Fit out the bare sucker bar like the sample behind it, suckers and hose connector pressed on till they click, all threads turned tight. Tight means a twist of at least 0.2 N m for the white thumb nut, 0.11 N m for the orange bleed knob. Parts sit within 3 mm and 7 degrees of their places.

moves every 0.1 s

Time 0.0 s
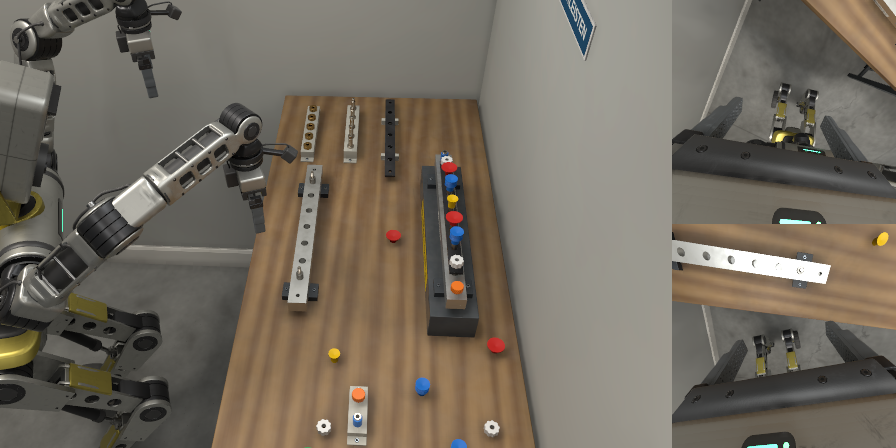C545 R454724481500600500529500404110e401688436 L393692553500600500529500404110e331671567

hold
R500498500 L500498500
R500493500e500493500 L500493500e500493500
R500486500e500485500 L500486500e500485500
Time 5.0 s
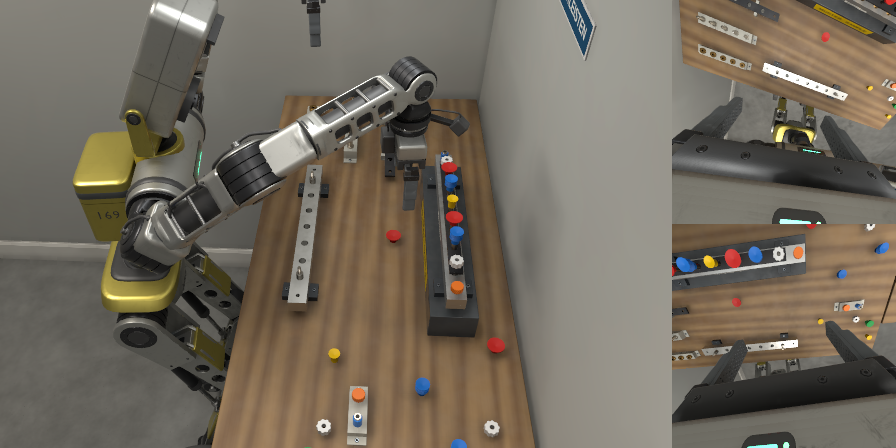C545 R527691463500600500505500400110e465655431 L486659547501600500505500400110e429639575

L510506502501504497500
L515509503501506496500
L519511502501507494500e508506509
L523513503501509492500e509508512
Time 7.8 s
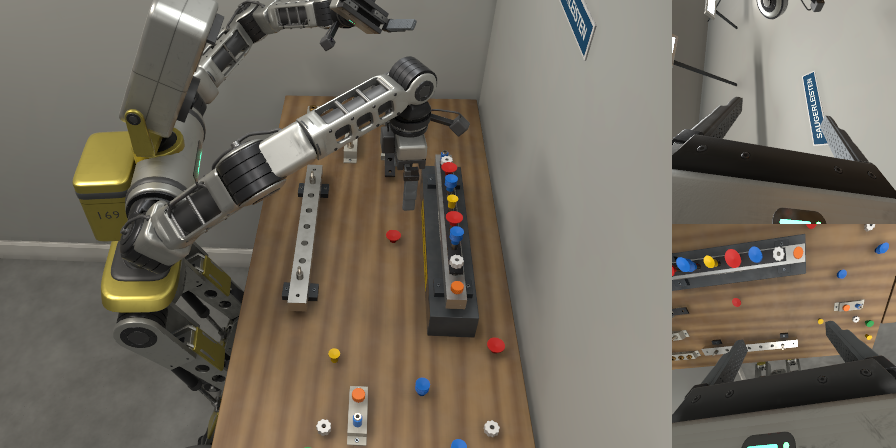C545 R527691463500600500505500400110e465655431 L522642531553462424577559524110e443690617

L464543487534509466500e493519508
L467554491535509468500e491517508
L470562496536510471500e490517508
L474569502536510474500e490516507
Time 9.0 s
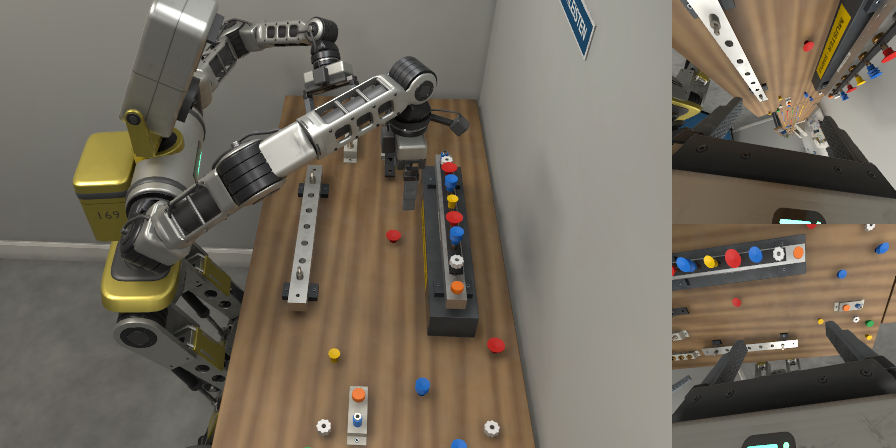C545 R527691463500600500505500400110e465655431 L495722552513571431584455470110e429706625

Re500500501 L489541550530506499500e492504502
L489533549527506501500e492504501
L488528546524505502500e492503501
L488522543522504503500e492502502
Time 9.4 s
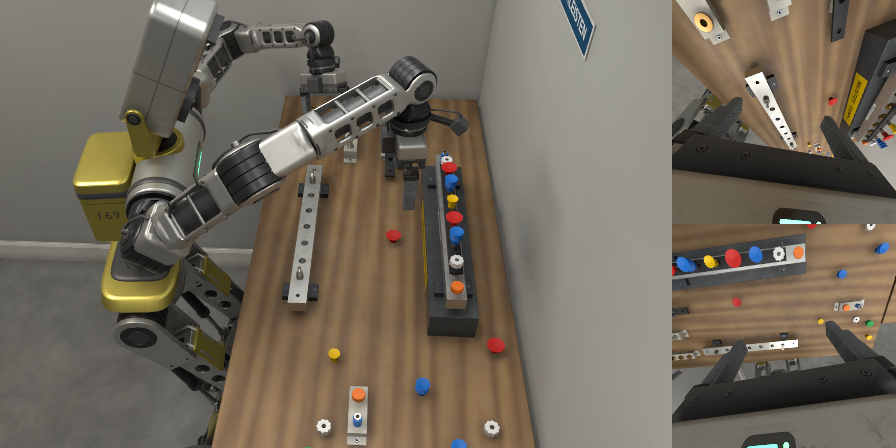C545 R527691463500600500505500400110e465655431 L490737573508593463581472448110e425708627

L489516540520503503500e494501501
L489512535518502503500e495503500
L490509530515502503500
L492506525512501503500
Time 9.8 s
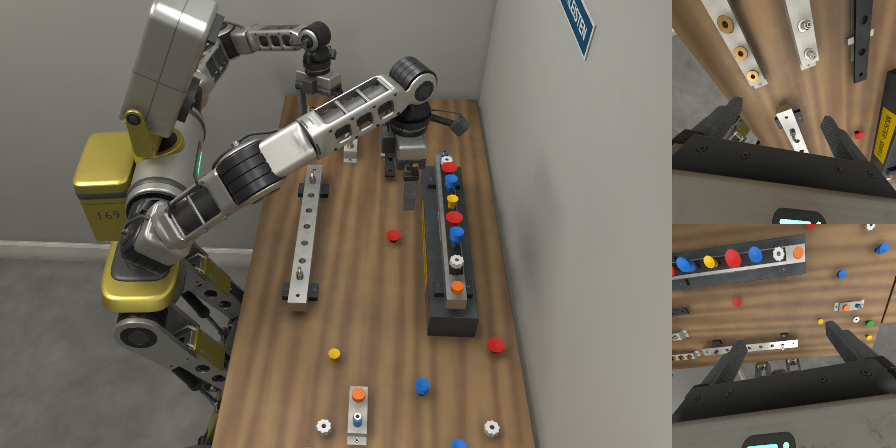C545 R527691463500600500505500400110e465655431 L486743588503599489579490440110e423709627

L493504520509501503500
L494502514507501502500
L496501509505500501500
hold
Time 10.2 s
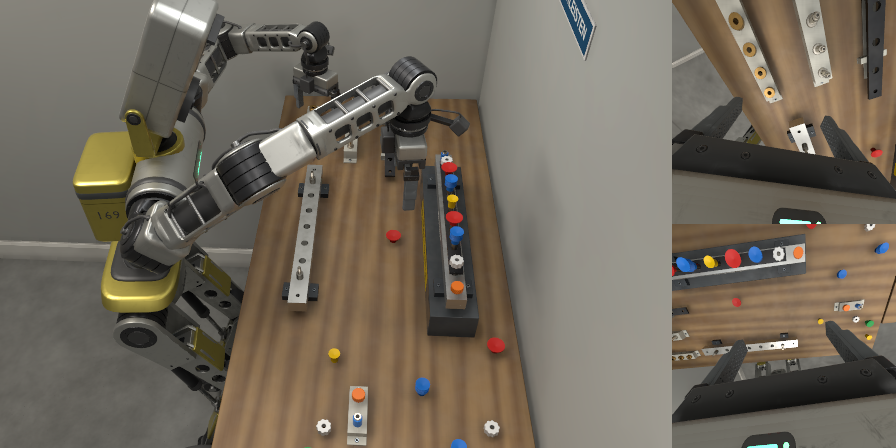C545 R527691463500600500505500400110e465655431 L483744595501600500579499438110e421709627

L500500501
hold
hold
R498505496500500500460e500503491 L499501506500498500460
R497512491500501500460e500505481 L498501513500494501460
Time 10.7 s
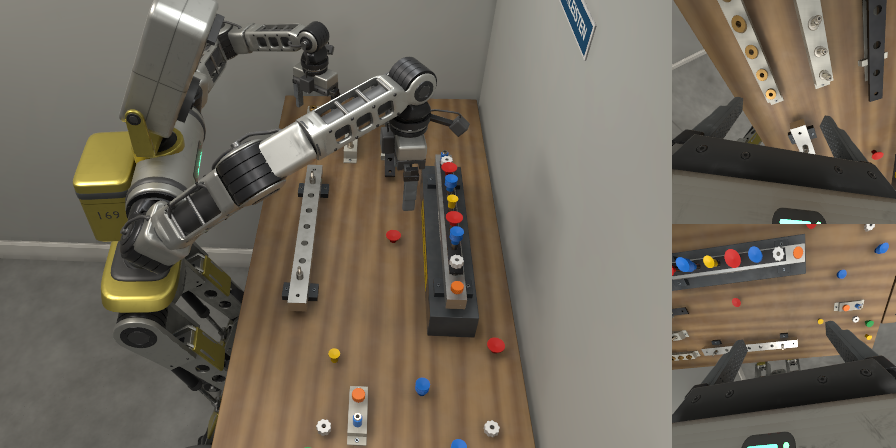C545 R527692462500600500505500400101e465655430 L483744596500600500580500439095e421708628

R494522482500501500460e497507470 L496501524500489501460
R492530475500501500473e495511461 L495502533500485500474
R489536470500502500500e493514457 L494502538500484500500
R489539468e492518457 L494502539500483500500
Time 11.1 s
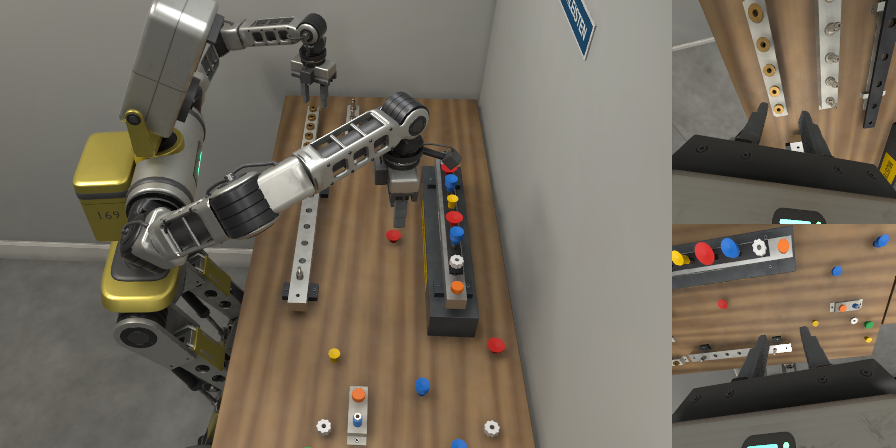C545 R523704452500600500503500400044e463660415 L481745609500600500590500456044e414707629

R489540467500502500500e492522459 L495502539500483500500
R489540468e491523463 L495503539501483500500
R488540468500502500500e490527464 L494504539501483500500
R488539468 L494506536500484500500
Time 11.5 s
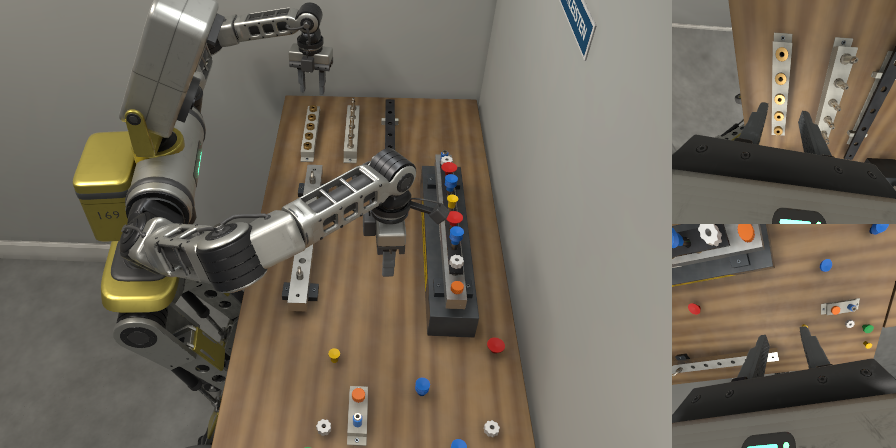C545 R519721439501600500501500400044e459670398 L479746626500600500598500480044e409706629

R489539467500502501500 L496508526500488500500
R489540468e487529472 L498508515501492500500
R489540468500502500500 L500505506501496500500
R489540467500502500500 L500502501
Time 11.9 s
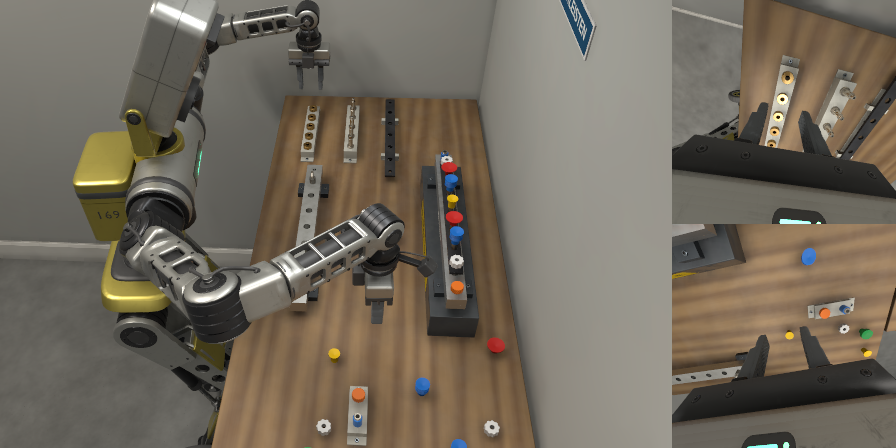C545 R514738425500600500498500400044e453682386 L478749634500600500600500493044e407705629

R488540467500502500500e481529478
R488540468e482529481
R489540468500502500500
R490539470
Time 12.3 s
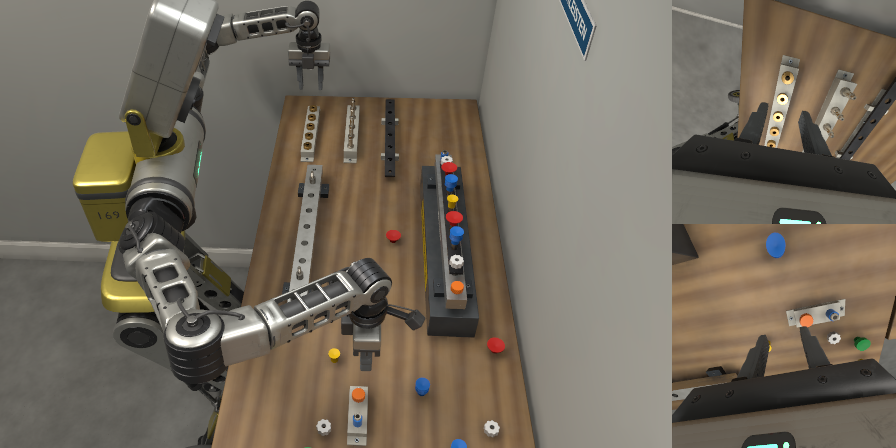C545 R509755411500600500495500400044e445693378 L478749633500600500600500493044e407706629

R491537474500501500500
R493534480500501500500
R496527489
R499520497
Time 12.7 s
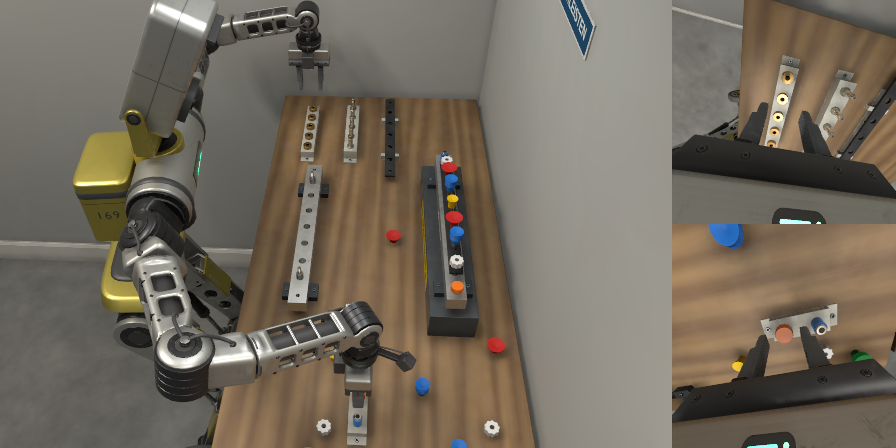C545 R506770402500600500494500400044e441699375 L478749633500600500600500493044e407706629

R500511500
hold
hold
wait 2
R501499501
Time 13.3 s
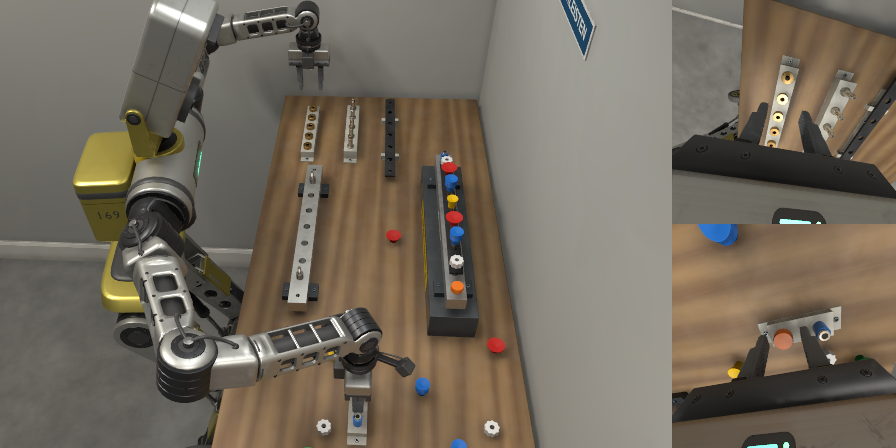C545 R506773402500600500494500400044e441700375 L478749633500600500600500493044e407706629

R501499501500501500460
R501500501500501500460
R500500500500500500460
R500500500500499500490
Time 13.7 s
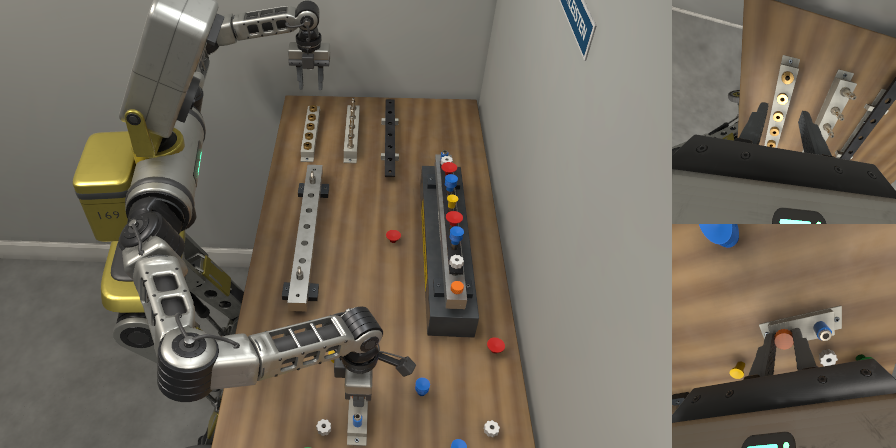C545 R506772403500600500493500400024e441699375 L478749633500600500600500493044e407706629

R500500500500500500490
R500500500500500500490
hold
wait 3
R500492500
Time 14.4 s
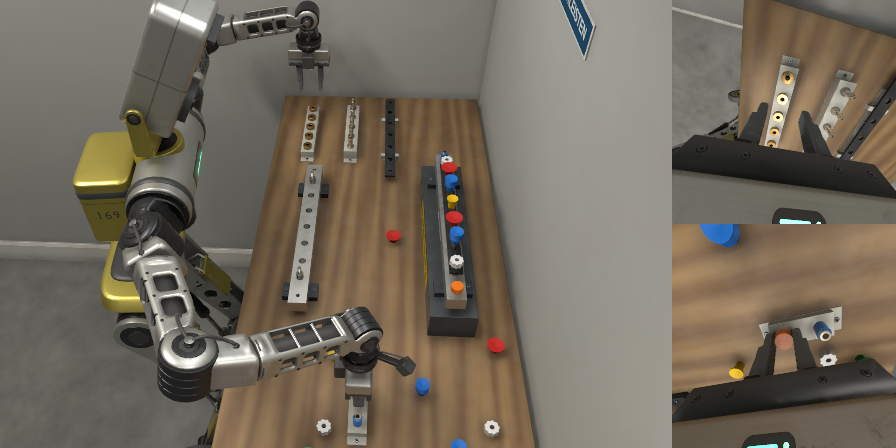C545 R506772403500600500494500400024e441699375 L478749633500600500600500493044e407706629

R499483502
R495481510500496500500
R489484519500491500500
R483487532500487500500
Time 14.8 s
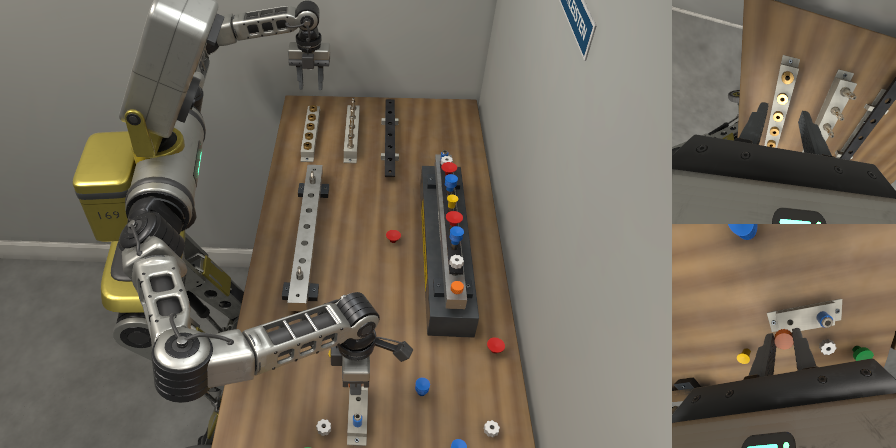C545 R504765407500600500500500400024e440699374 L478749633500600500600500493044e407706629

R477490543500484500500
R474493548500482501500
R474494549500481501500
R474494549500481500500
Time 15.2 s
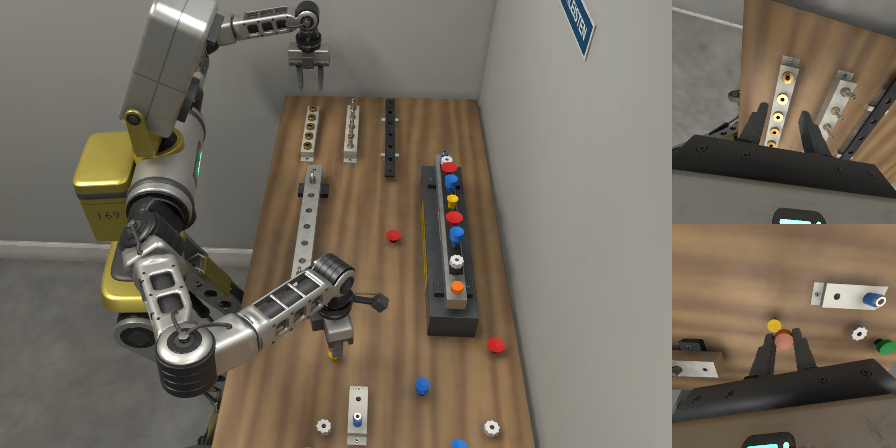C545 R493762426500600500525500403024e443697376 L478749633500600500600500493044e407706629

R473493549501482500500
R473494549501482500500e524485517
R474494548500482501500
R475495547500483501500
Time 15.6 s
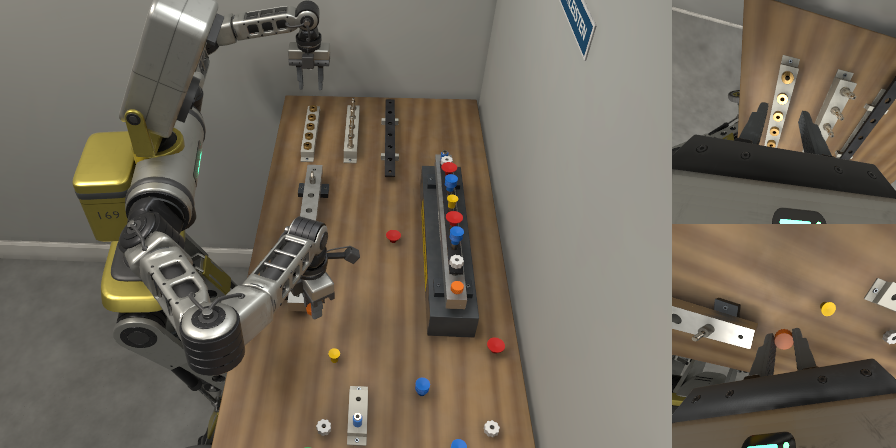C545 R482759447500600499550499414024e453691383 L478749633500600500600500493044e407705629

R477498543501484500500
R483503530501488500500
R491506518501493500500
R496505508
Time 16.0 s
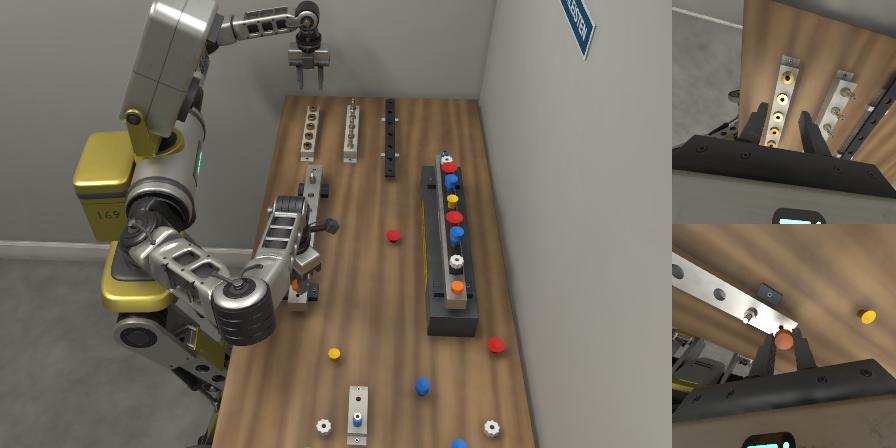C545 R475760461500600500565500424024e463688391 L478749633500600500600500493044e407706629

R499502502500499500500
hold
hold
hold
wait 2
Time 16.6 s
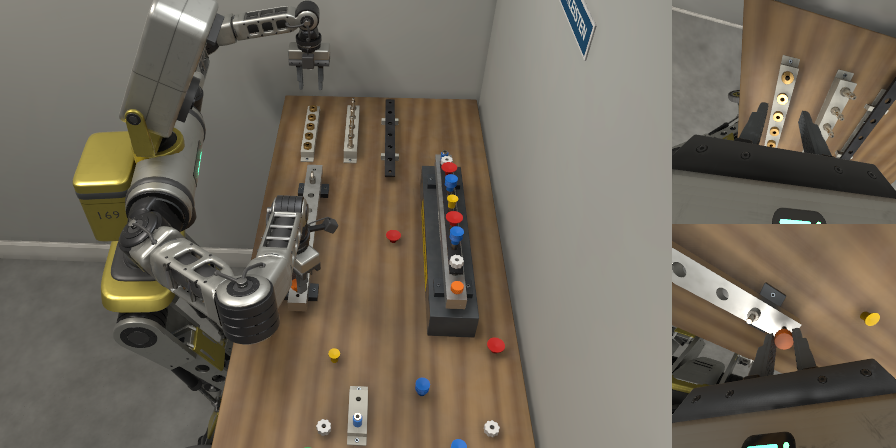C545 R475760461500600500566500425024e463688392 L478749633500600500600500493044e407706629

R500504500
R500509499
R499512499
R499511500
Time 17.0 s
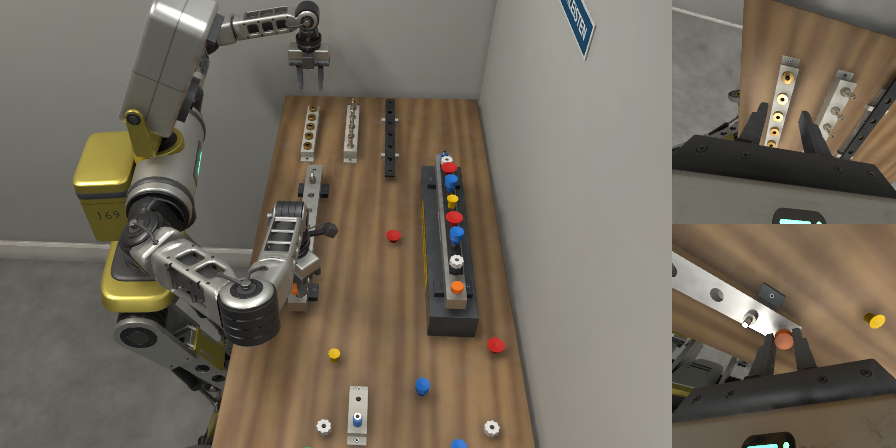C545 R474764461500600500566500425024e464690392 L478749633500600500600500493044e407706629

R500507500
R500503500
hold
hold
R500503500500522500500e500497500
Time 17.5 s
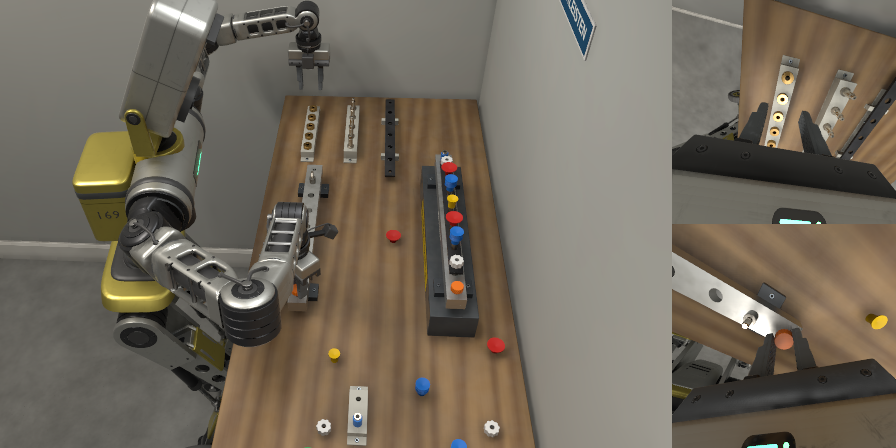C545 R474764461500600500566500425024e464690392 L478749633500600500600500493044e407705629

R500503500500544500500
R500503500500554500500
R500503500501556500500e500500501
R500503500501556500500
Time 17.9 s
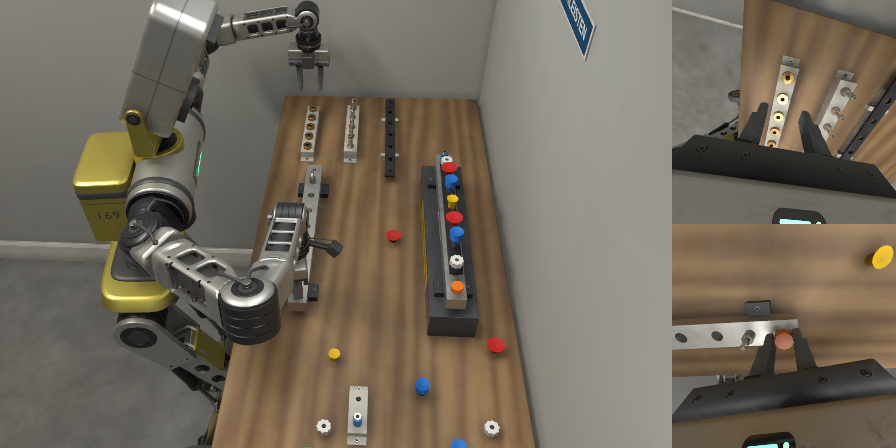C545 R474764461500600500501500400024e464689392 L478749633500600500600500493044e407706629

R500503500500556500500
R500503500500556500500e501500501
R500503500501555500500
R500503500500555500500
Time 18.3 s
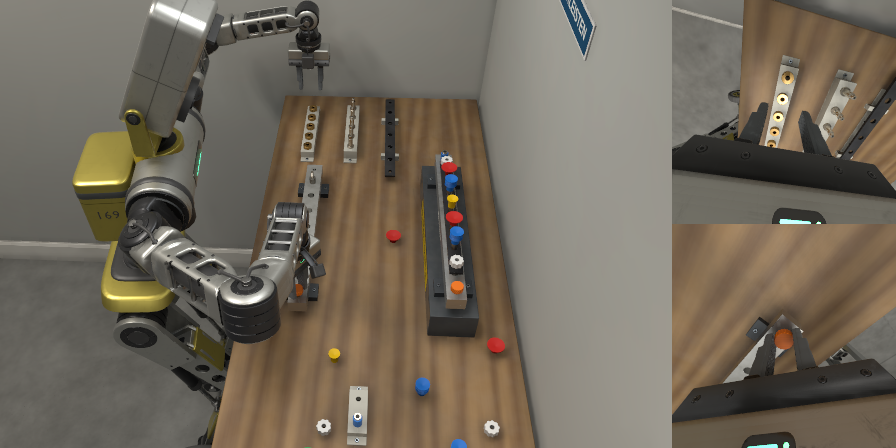C545 R474764461500600500428500430024e464689392 L478749633500600500600500493044e407705629

R500503501500556500500e501498501
R500503501501556500500
R500503501500556500500
R501503501500556500500e501498501
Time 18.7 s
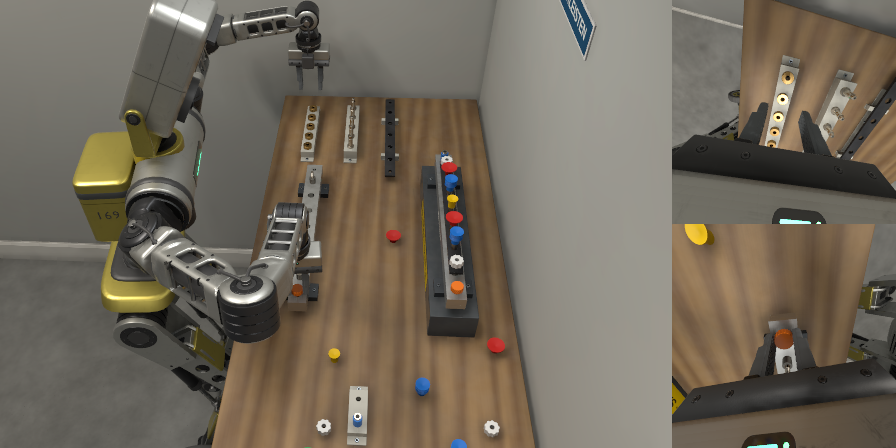C545 R474764461500600500400500504024e464689393 L478749633500600500600500493044e407706629

R501503501500555500500
R501503501500555499500
R501502501500556499500e501499501
R501502501500556499500
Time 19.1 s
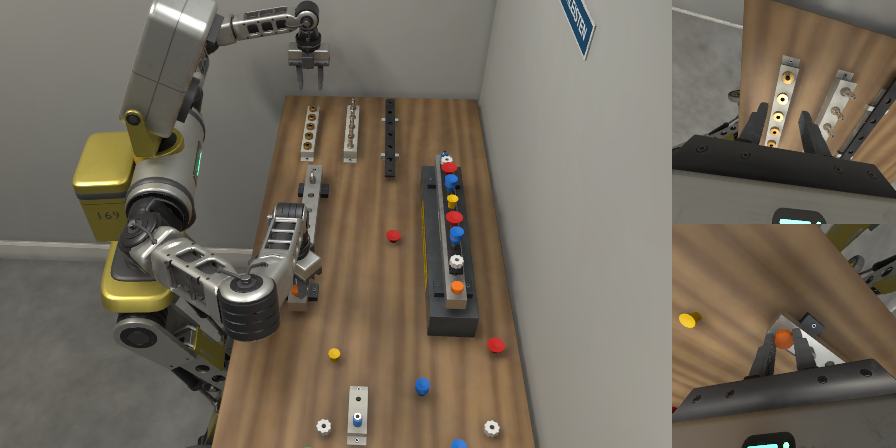C545 R474765461500600500434500575024e464688393 L478749633500600500600500493044e407706629

R501502501500556499500e501499501
R501502500500556499500
R501502500500555499500e500497501
R501502500500555500500
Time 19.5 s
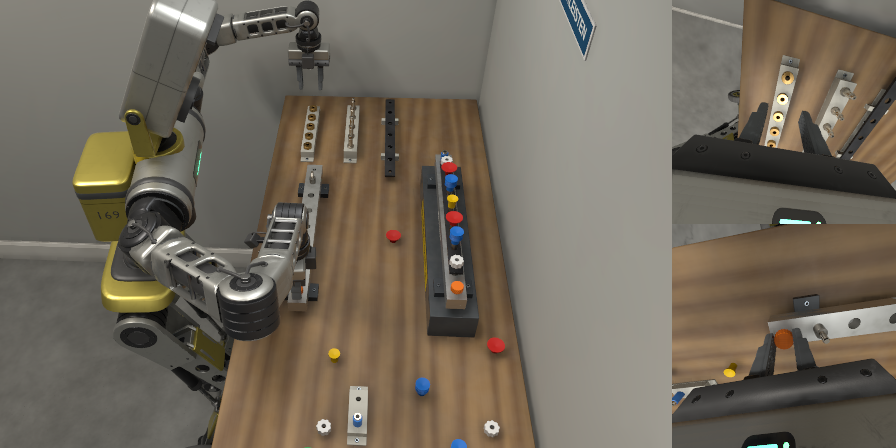C545 R474765461500600500508500600024e464687393 L478749633500600500600500493044e407706629

R501502500500556500500
R501502500500556500500e501498502
R501502500500556500500
R501502500500556500500
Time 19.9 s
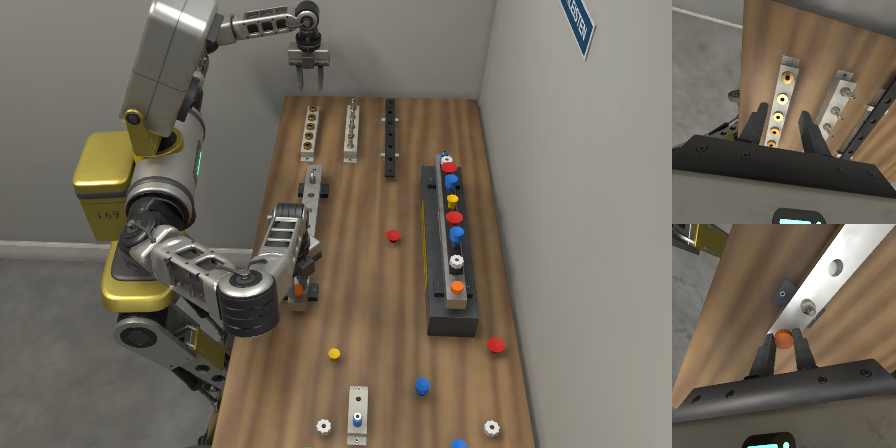C545 R474765461500600500578500563024e464686393 L478749633500600500600500493044e407705629

R501502500500552500500e501499503
R501502500500533500500
R501502500500513500500
hold
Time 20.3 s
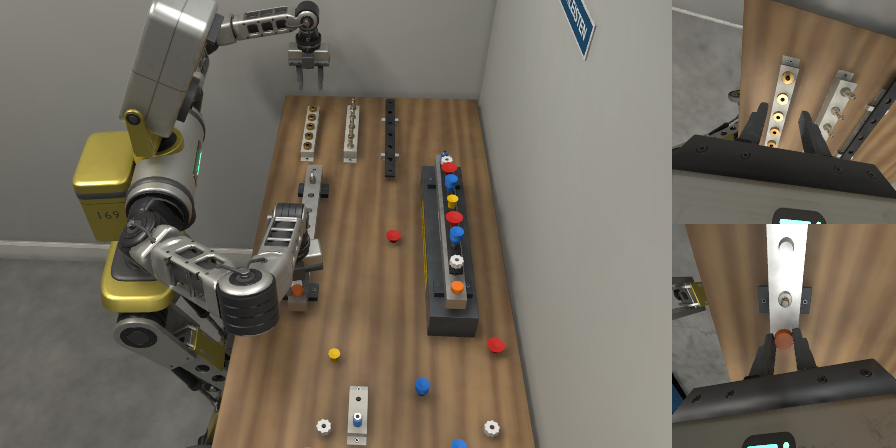C545 R474765461500600500598500518024e464686393 L478749633500600500600500493044e407705629

hold
R501502500500500500510
hold
hold
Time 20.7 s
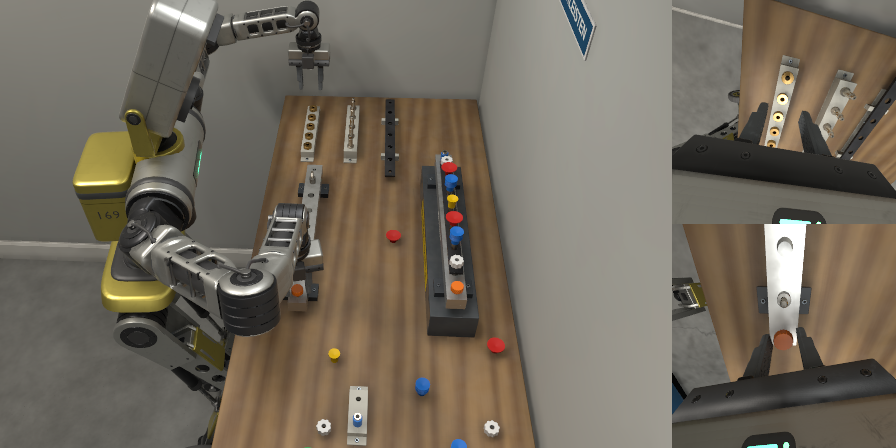C545 R475765461500600500598500518034e464686394 L478749633500600500600500493044e407706629

hold
R499500500500496500500
R500500500500477500500
R500500499500457500500
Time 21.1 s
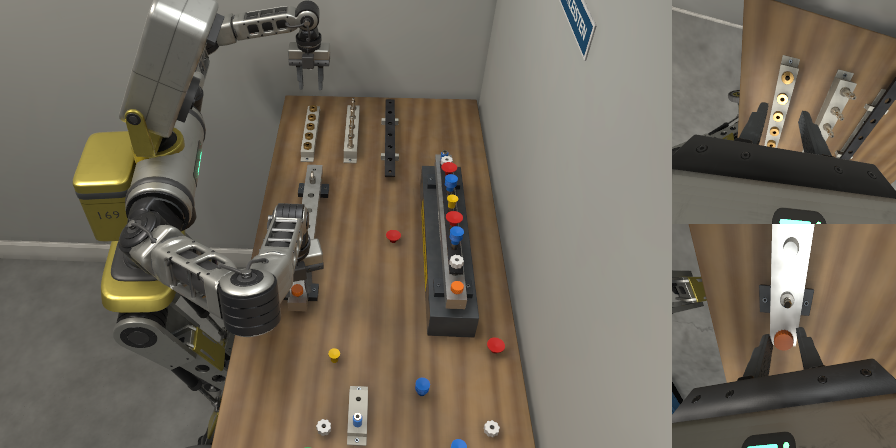C545 R474765461500600500595500532034e464686393 L478749633500600500600500493044e407705629

R500500499500447500500e499500499
R500500500500445500500
R500500501500444500500
R500500500500444500500e500501499
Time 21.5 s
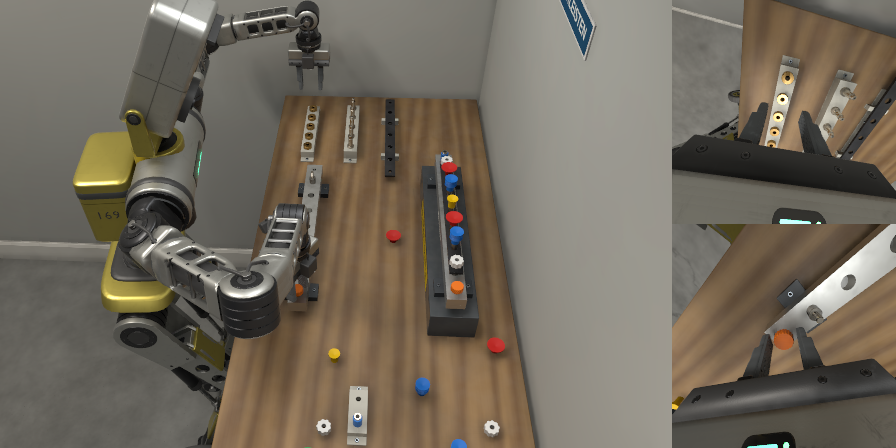C545 R474765461500600500544500590034e464687393 L478749633500600500600500493044e407706629

R500500500500444499500
R500500500500444499500
R500500500500444500500e500501500
R500500500500445500500
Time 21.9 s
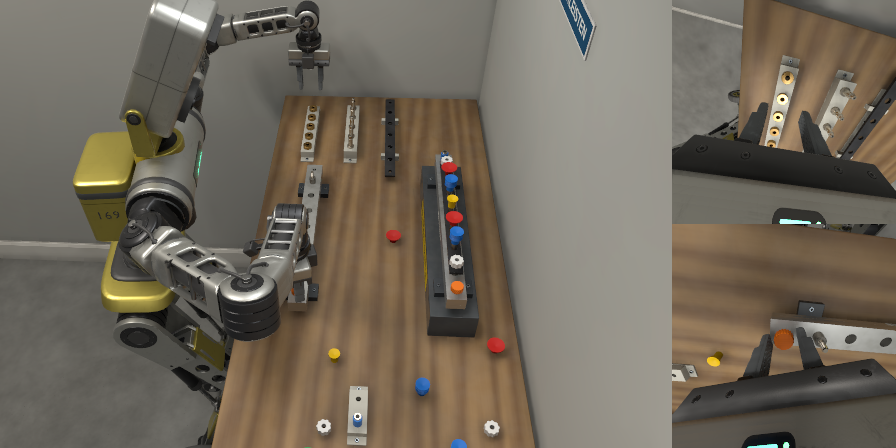C545 R474765461500600500464500593034e464688393 L478749633500600500600500493044e407706629

R500500500500445500500
R500500500500444500500e500501500
R501500500500444500500
R500500500500444500500
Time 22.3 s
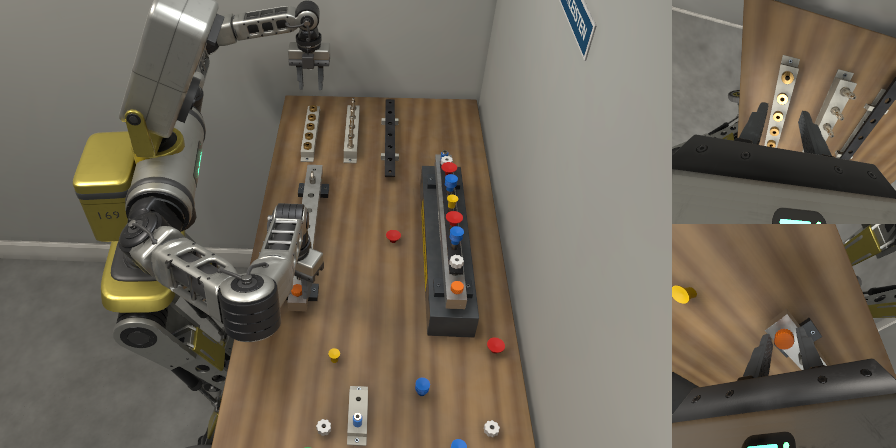C545 R475765461500600500407500537034e464688393 L478749633500600500600500493044e407706629

R500500500500444500500e500501500
R500500500500444500500
R500500500500445500500
R500500500500445500500e500500500
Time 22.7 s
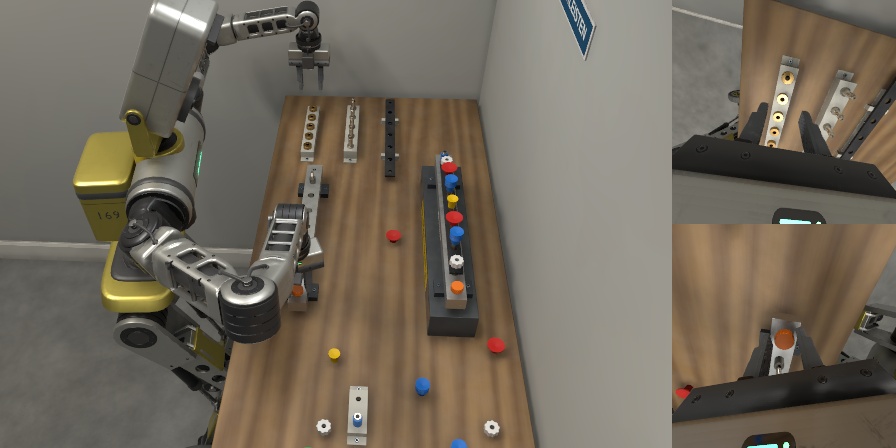C545 R474765461500600500409500458034e464689392 L478749633500600500600500493044e407706629

R500500500500444500500
R500500500500444500500
R500500500500444500500e500501500
R500500500500444500500
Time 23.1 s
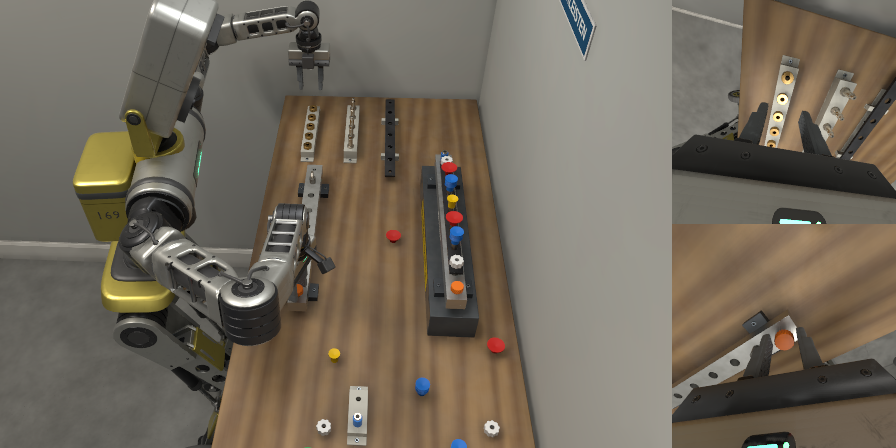C545 R474765461500600500469500405034e464690392 L478749633500600500600500493044e407706629

R500500500500444500500
R500500500500445500500e500500500
R500500500500445500500
R500500500500444500500
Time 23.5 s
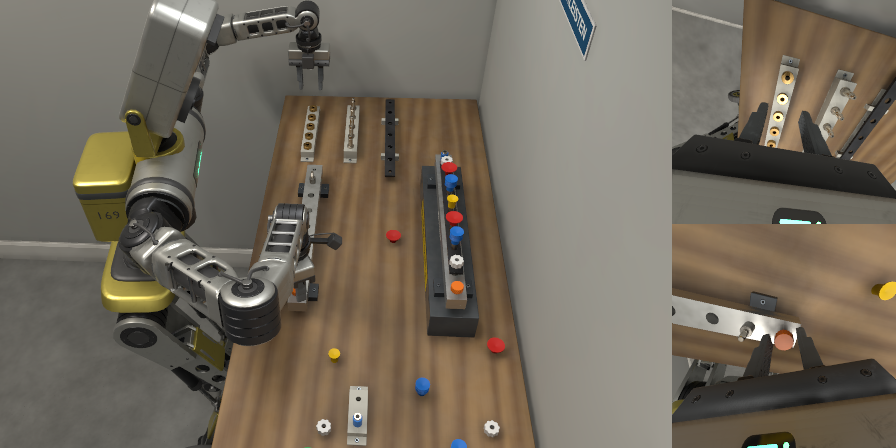C545 R474765461500600500548500412034e464690392 L478749633500600500600500493044e407706629

R500500500500444500500e500501499
R500500500500448499500
R500500500500467499500
R500500500500487500500
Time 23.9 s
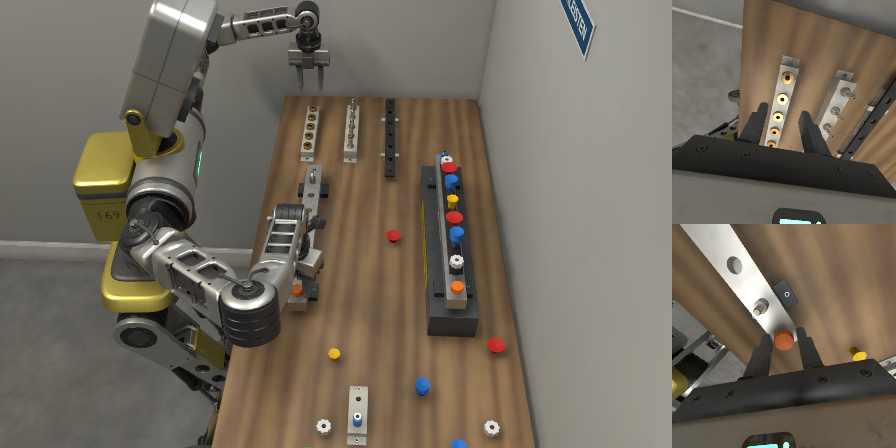C545 R474765461500600500593500463034e464691392 L478749633500600500600500493044e407706629

hold
R500500500500500500466
hold
hold
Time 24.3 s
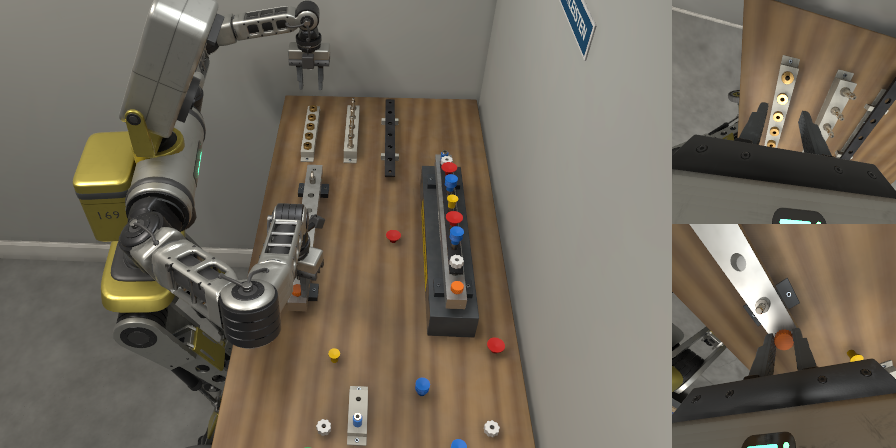C545 R474765461500600500594500465024e464691392 L478749633500600500600500493044e407706629

hold
R500501500500504500500
R500501500500523500500
R500500500500544500500e501498503
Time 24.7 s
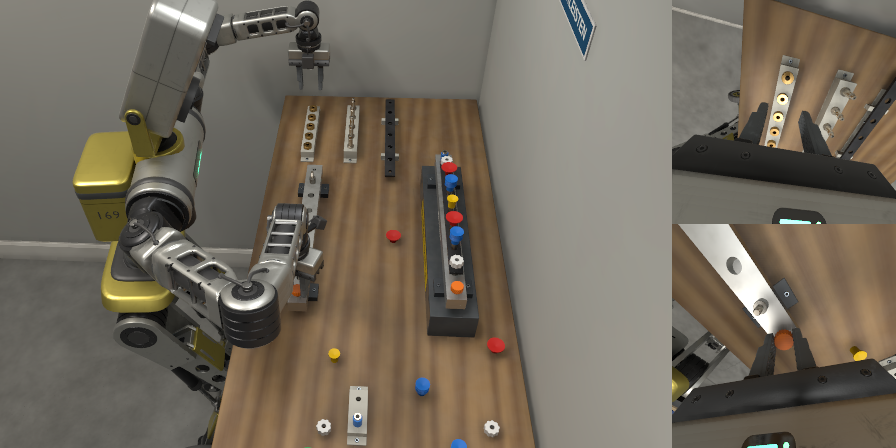C545 R474765461500600500588500453024e464691392 L478749633500600500600500493044e407706629

R500500500500554500500
R500500500500556500500e500497501
R500500500500556500500
R500500500500556500500e500497501
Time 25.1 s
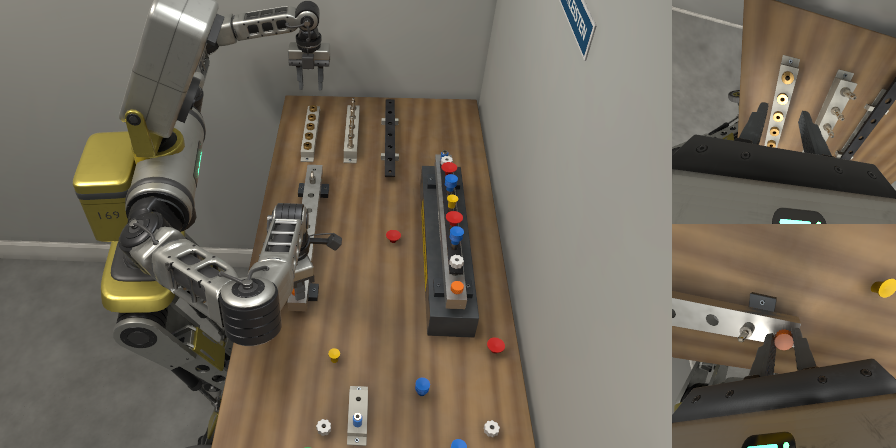C545 R474765461500600500527500404024e464690392 L478749633500600500600500493044e407706629

R500500500500556500500
R500500500500556500500
R500500500500556500500e500498500
R500500500500556500500
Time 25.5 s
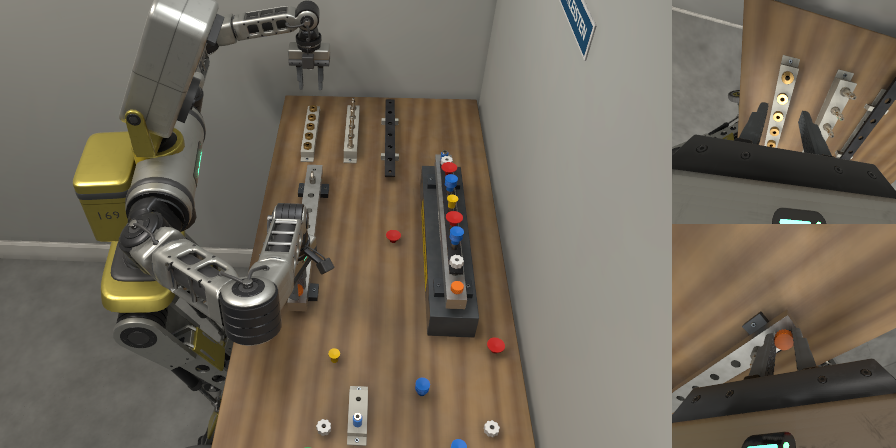C545 R474765461500600500448500415024e464689393 L478749633500600500600500493044e407706629

R500500500501556500500
R500500501501556500500e500499501
R500500501500556500500
R500500501500556500500e500496500
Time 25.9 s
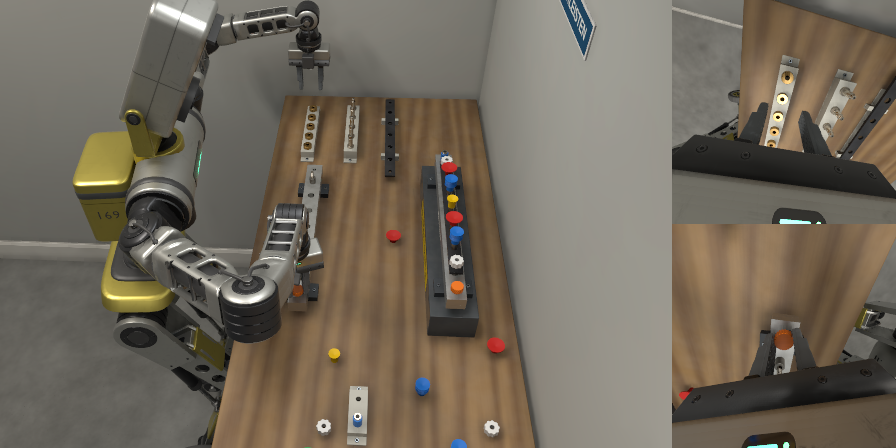C545 R474765461500600500402500480024e464689393 L478749633500600500600500493044e407705629

R501500501500556500500
R501500501500556500500
R501500501500556500500e500497500
R501500501500556499500
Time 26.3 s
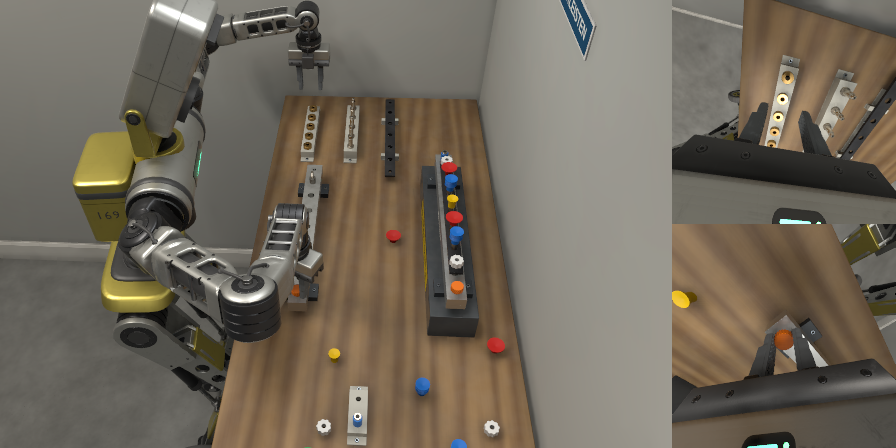C545 R474765461500600500419500558024e464688393 L478749633500600500600500493044e407706629

R501500501500556499500
R501500500500556500500e500498501
R501500500500555500500
R501500500500555499500
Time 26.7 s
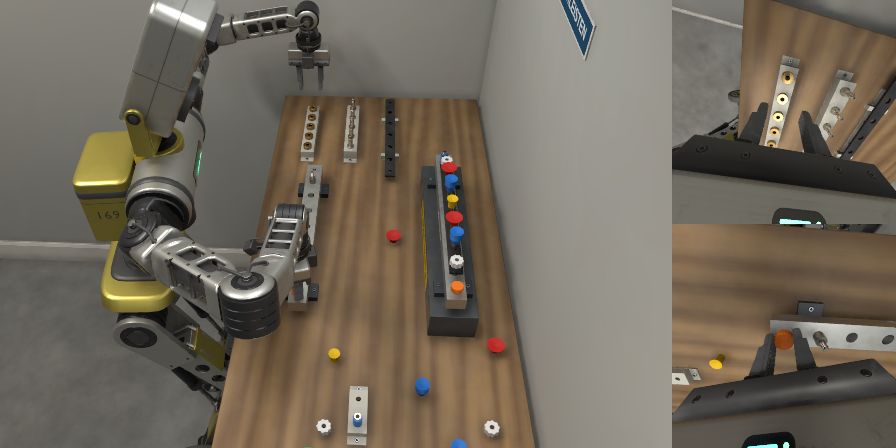C545 R474765461500600500487500599024e464687393 L478749633500600500600500493044e407705629

R501500500500556499500e500498501
R501500500500556500500
R501500500500556500500
R501500500500556500500e500496502
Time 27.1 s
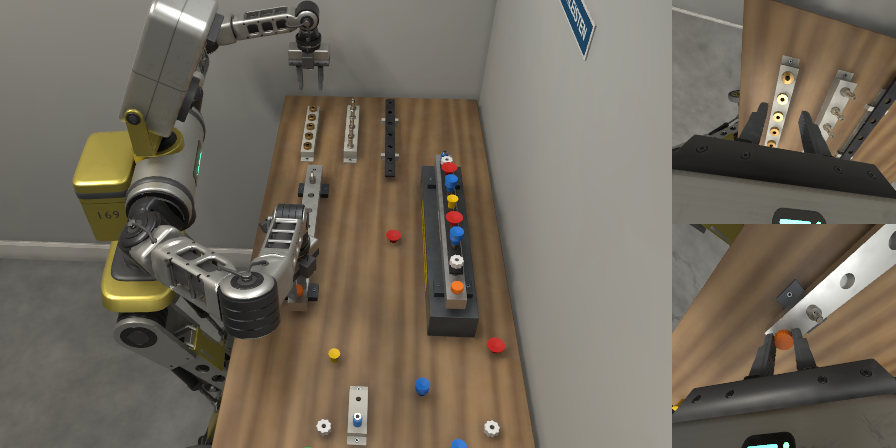C545 R474765461500600500564500577024e464687393 L478749633500600500600500493044e407705629

R501499500500556500500
R501499500500552500500
R501499500500533500500
R501499500500513500500
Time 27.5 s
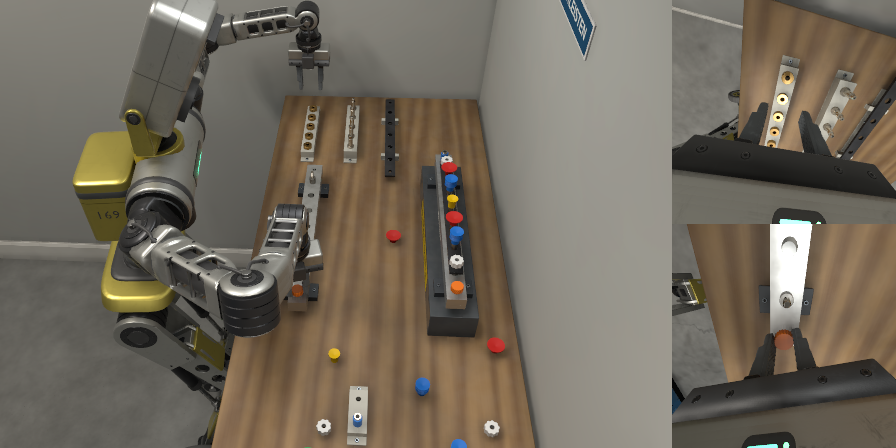C545 R474765461500600500598500519024e464686393 L478749633500600500600500493044e407705629

hold
hold
R501499500500499500510
hold
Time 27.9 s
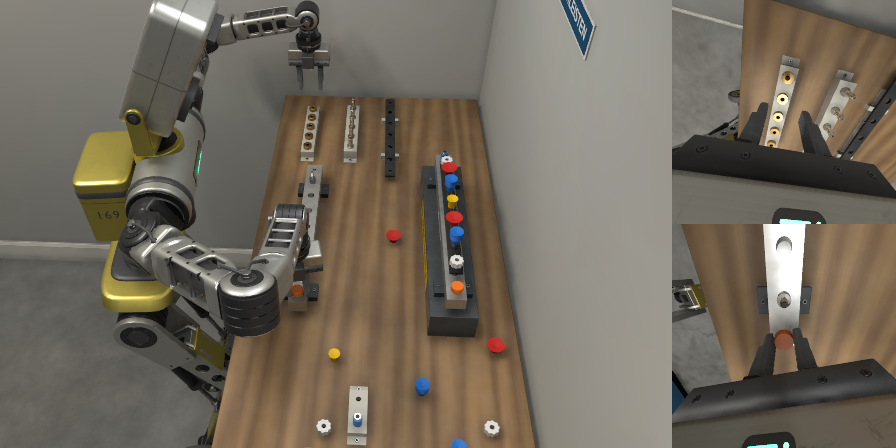C545 R475765461500600500599500517034e464686393 L478749633500600500600500493044e407705629

hold
R499500500500500500500
R499500500500496500500
R500500500500477500500
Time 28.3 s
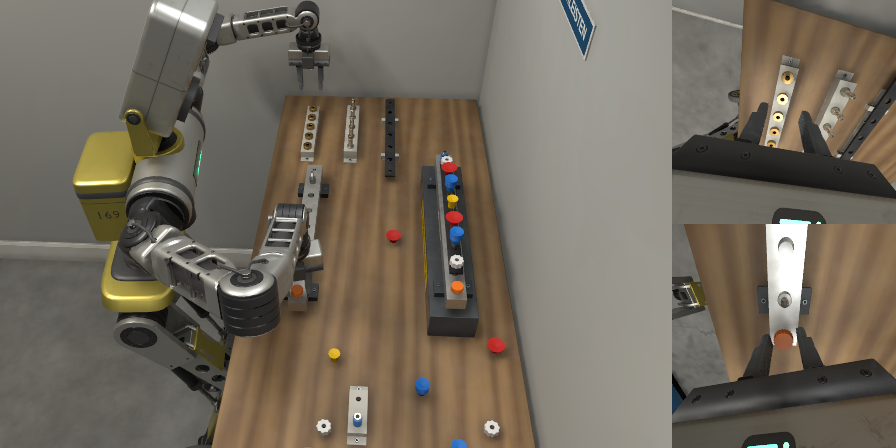C545 R474765461500600500597500523034e464686393 L478749633500600500600500493044e407705629

R500501500500457500500e500500501
R500501500500447500500
R500500500500444500500
R500500499500444500500e500501499
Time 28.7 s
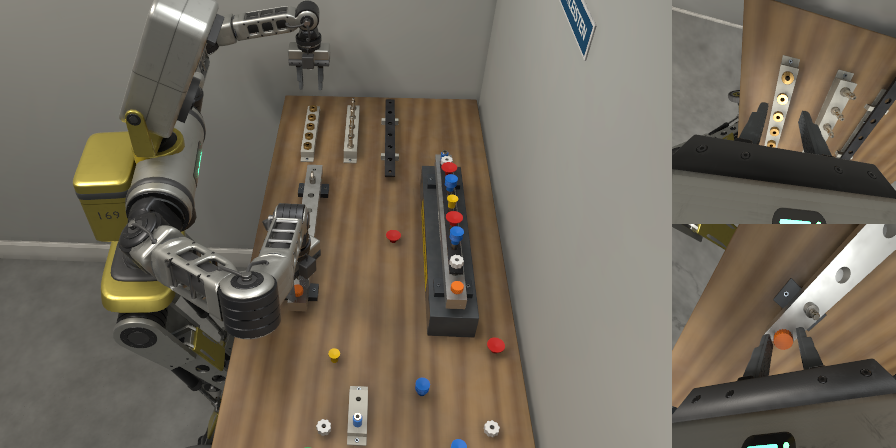C545 R474765461500600500553500585034e464687393 L478749633500600500600500493044e407706629

R500500500500444499500
R500500500500444499500
R500500500500444500500e500501500
R500500500500444500500
